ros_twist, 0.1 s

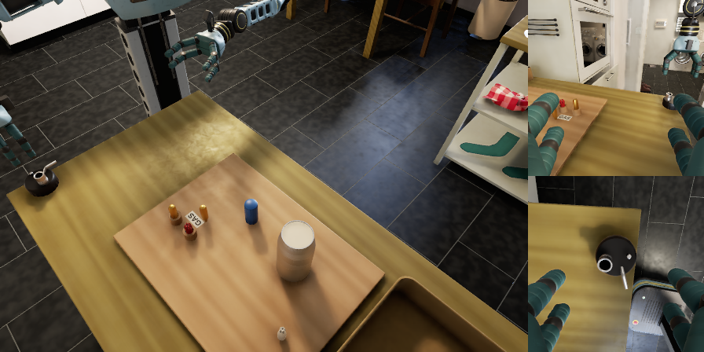R 443 -561 158, 0 0 -100, -98 -21 0, 93, tips 19 -54 131, 19 56 132, -19 55 131, -19 -55 131. L 498 -96 235, 43 -90 -10, -90 -43 1, 104, tips 19 60 131, 19 -60 131, -19 -60 131, -19 60 131. Base. Camera 1286 -405 793, -51 36 -78, 57 82 0

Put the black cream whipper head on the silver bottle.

right_twist: {linear: {x: 0.002, y: 0.000, z: -0.110}, angular: {x: 0.00, y: 0.00, z: 0.00}}
right_gripper: {position: 0.088}
right_thumb: {thumb_x: 0.000, thumb_y: 0.000, thumb_z: 0.000}
right_index: {index_x: 0.000, index_y: -0.018, index_z: 0.001}
right_middle: {middle_x: 0.000, middle_y: -0.014, middle_z: 0.000}
right_ring: {ring_x: 0.000, ring_y: 0.013, ring_z: 0.000}
left_twist: {linear: {x: 0.000, y: 0.000, z: 0.000}, angular: {x: 0.00, y: 0.00, z: 0.00}}
left_gripper: {position: 0.104}
left_thumb: {thumb_x: 0.000, thumb_y: 0.000, thumb_z: 0.000}
left_index: {index_x: 0.000, index_y: 0.000, index_z: 0.000}
left_middle: {middle_x: 0.000, middle_y: 0.000, middle_z: 0.000}
left_ring: {ring_x: 0.000, ring_y: 0.000, ring_z: 0.000}
cmd_vel: {linear: {x: 0.000, y: 0.000}, angular: {z: 0.00}}
